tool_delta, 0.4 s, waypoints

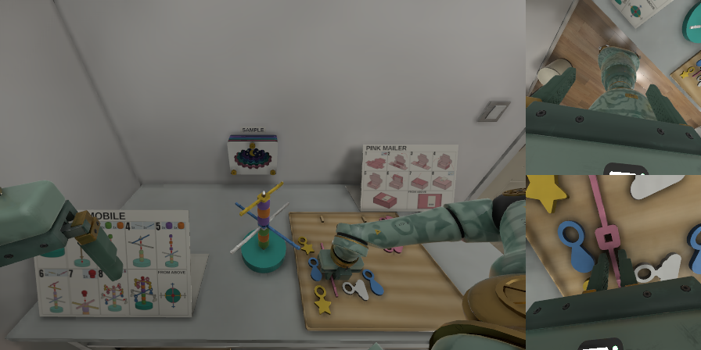R 220 598 306, 0 100 9, 100 0 0, 17. L -233 217 92, 0 100 0, 89 0 46, 110. Base. Head -27 34. Camera 616, 0 57 82, 100 0 0

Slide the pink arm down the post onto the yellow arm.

R501500489500500500483 L500500500 B500500500
